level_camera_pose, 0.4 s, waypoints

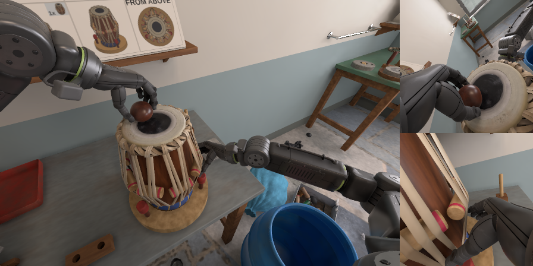R -19 443 338, -76 57 -30, -37 -1 93, 81, tips 13 -11 103, 18 89 104, 3 90 105, -10 90 102, -24 88 85. L -129 218 305, 10 99 10, -71 14 -69, 42, tips 14 -13 105, 18 -66 105, 3 -68 105, -10 -63 102, -23 -62 92. Base. Head -14 43. Camera 1290, 0 68 73, 100 0 0
R495611334424557470463499593081t500500500i500500500m500500500r500500500l500500500 L468554326510599510429514431042t500500500i500500500m500500500r500500500l500500500 B500500500 E500500

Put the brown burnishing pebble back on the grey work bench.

Rt500500501l500499501 L468555326510599510429514431027t502467490i499520495m501512497r501504499
